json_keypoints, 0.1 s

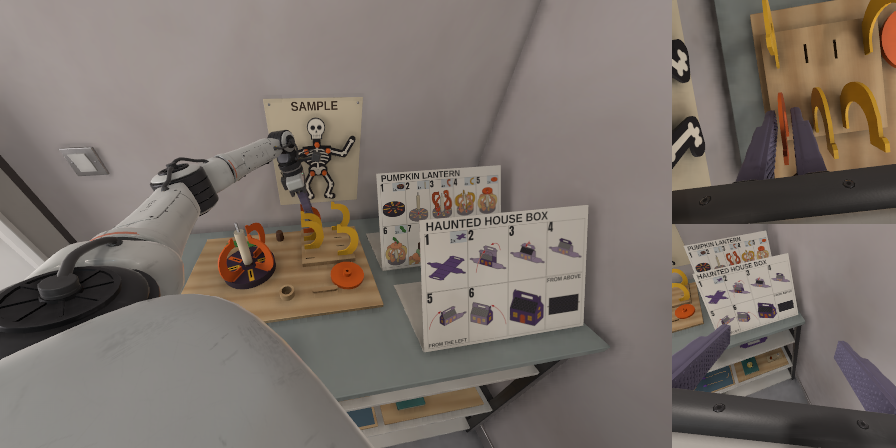R 311 -353 512, 69 46 -57, 48 -87 -12, 128. L 507 606 104, 21 -14 -97, -56 -83 0, 18. Base. Head 47 36. Camera 129 65 536, 55 60 -58, 74 -68 0
{"right": {"points": [228.3, -407.4, 580.3, 275.3, -288.4, 521.1, 346.0, -417.1, 503.3]}, "left": {"points": [482.1, 623.3, 220.2, 497.0, 590.5, 104.2, 517.9, 621.6, 104.2]}, "base": [0.0, 0.0, 0.000], "head": [0.827, 0.624]}

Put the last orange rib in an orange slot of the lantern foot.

{"right": {"points": [228.4, -407.4, 580.2, 275.3, -288.4, 521.0, 346.1, -417.2, 503.2]}, "left": {"points": [481.6, 623.7, 220.6, 497.0, 590.5, 104.8, 517.9, 621.7, 104.7]}, "base": [-0.2, -0.1, 0.000]}
